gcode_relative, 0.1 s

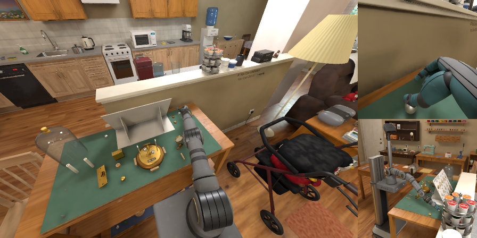R 780 -191 55, 72 29 -63, 49 -85 17, 20, tips 13 17 105, 13 62 105, 5 36 62. Base. Camera 17 128 709, 68 -27 -68, -37 -93 0

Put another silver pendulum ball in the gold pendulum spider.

G91 G1 X-3.0 Y2.8 Z-5.5 A0.0 B0.0 C0.0 S19.7
